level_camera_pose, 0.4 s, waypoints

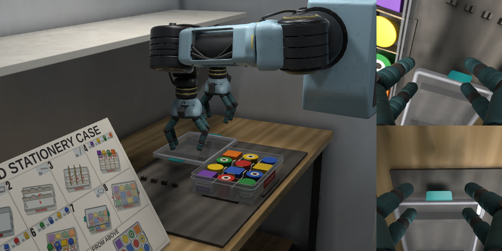R 93 489 1662, 0 100 0, 88 0 -47, 61, tips 19 -39 131, 19 39 131, -19 39 131, -19 -39 131. L -7 479 1366, 1 100 -1, -98 1 17, 58, tips 19 37 131, 19 -37 131, -19 -37 131, -19 37 131. Base. Camera 580, 0 30 95, 100 1 0
R523622665500600500588500453061t500500500i500500500m500500500r500500500 L498620592501600499402501517058t500500500i500500500m500500500r500500500 B500500500

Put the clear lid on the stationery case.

L488622599500600500411500546062t500502500i500498500m500499500r500502500
